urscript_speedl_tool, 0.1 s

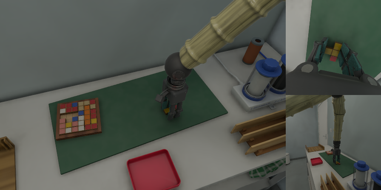R 116 697 504, 0 100 0, -41 0 91, 43. Camera 735, 1 77 64, 100 -1 0

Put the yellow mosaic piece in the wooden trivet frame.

speedl(in_tool([0.010, 0.004, -0.060, 0.00, 0.00, 0.00]), a=5)
rq_move(163)
